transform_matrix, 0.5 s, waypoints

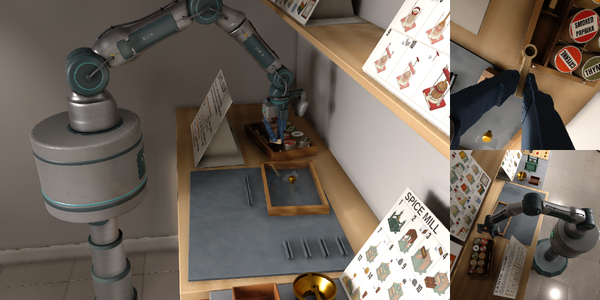R 662 168 106, 1 5 -100, 97 23 2, 10. Base. Camera 329 -1423 847, 7 90 -43, 99 -10 -4
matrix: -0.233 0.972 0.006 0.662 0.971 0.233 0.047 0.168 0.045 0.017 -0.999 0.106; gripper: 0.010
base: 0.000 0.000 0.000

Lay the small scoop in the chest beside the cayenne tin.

matrix: -0.217 0.976 0.026 0.668 0.976 0.217 0.010 0.235 0.005 0.028 -1.000 0.104; gripper: 0.000
base: 0.000 -0.001 0.000
